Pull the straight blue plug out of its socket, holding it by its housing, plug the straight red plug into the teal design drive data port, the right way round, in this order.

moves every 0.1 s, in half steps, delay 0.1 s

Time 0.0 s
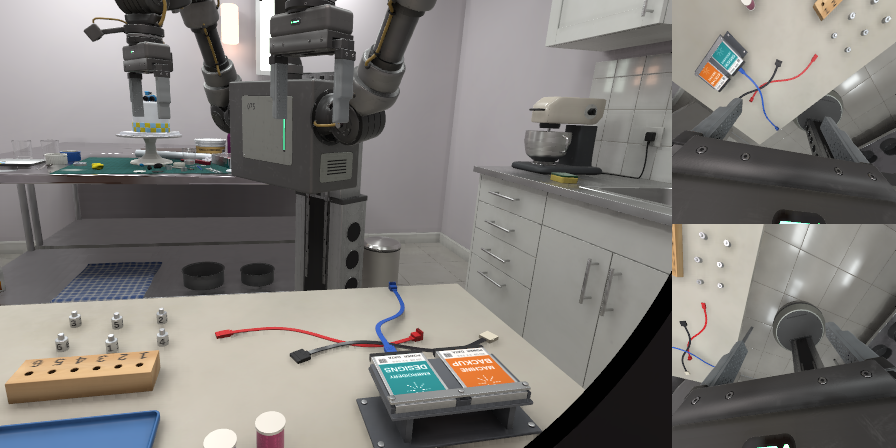C515 R407508461500600500428500569110e405427533 L490505395500600500428500569110e535432440

hold
L501506499500498500500
L507514496500494500496
L516532491500486500500
L526552484500476500497
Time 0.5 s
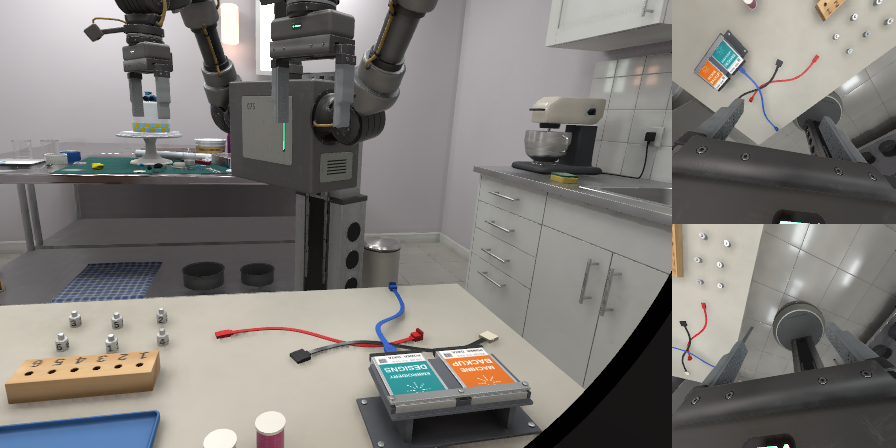C515 R407508461500600500428500569110e405427533 L490507394500600500426500567106e536433440

L533570477500470500500
L539580474500464500497
L541584473500462500500
L542584475500462500496
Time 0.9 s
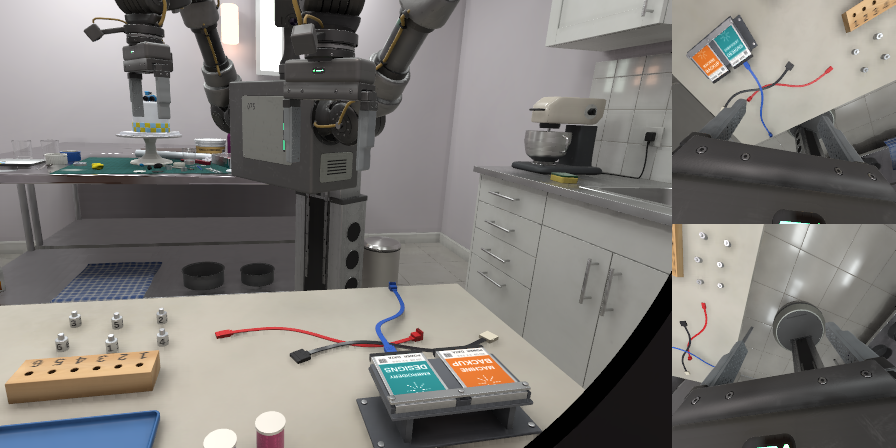C515 R408508461500600500428500569110e405427533 L497522390500600500413500549100e542441433

L542584475500462500500
L541586473500462500497
L541586473497462500500
L541584473497462500497
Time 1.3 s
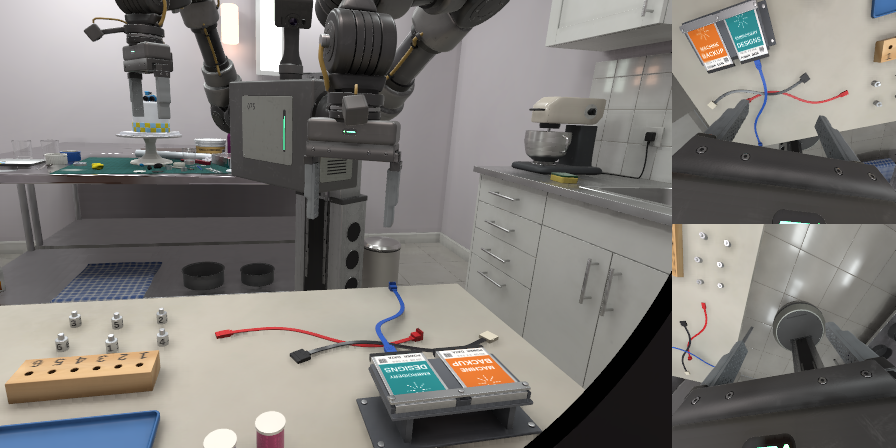C515 R408508461500600500428500569110e405427533 L506540384500600501403500523093e549452426

L542584475500462500500
L542584475500462500497
L539580474500464500500
L533572477499468499500
